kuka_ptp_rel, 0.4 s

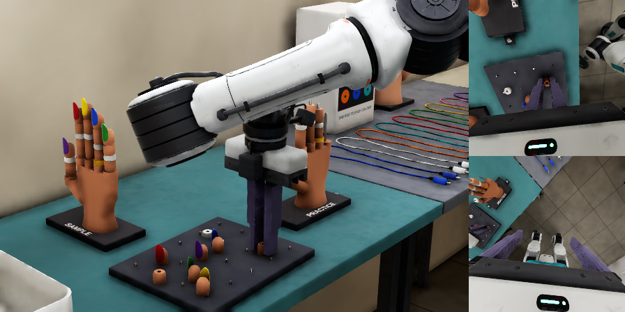R joints 116 5 -85 88 116 -98 86, 370 45 348, 0 0 -100, -1 -100 0, 128. L joints -42 65 27 126 -115 87 -16, 265 432 33, 0 0 -100, -61 -79 0, 18. Torso joints 374. Camera -824 390 553, 94 8 -32, 8 -100 0

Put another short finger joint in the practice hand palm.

L: PTP_REL {A1 1.18, A2 1.23, A3 5.44, A4 2.28, A5 4.58, A6 5.64, A7 1.20}
L: GRIP(0.0)
